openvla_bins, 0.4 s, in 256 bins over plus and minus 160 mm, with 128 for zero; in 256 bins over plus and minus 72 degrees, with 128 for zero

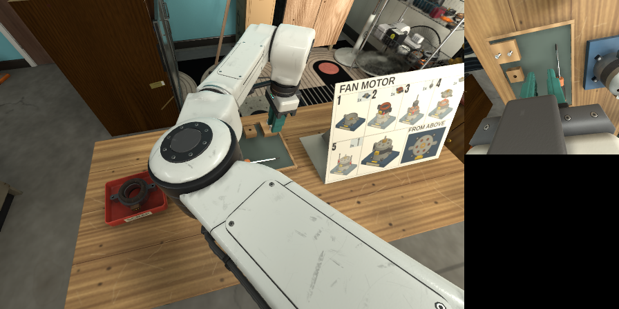R 125 -88 593, 1 57 82, 24 79 -56, 21. Base. Head -12 56. Camera 577, 0 -56 -83

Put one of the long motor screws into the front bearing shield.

133 101 175 128 128 128 57 128 128 128 128 128
